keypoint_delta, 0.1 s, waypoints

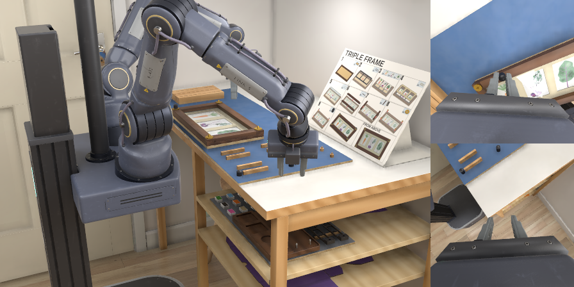R 169 530 1162, 6 88 47, 99 0 -13, 39. L 56 558 1903, 0 100 0, -13 0 -99, 15. Camera 653, -1 37 93, 100 3 0

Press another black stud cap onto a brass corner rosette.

R500500500500499501500498501 L460500560502500515498500485
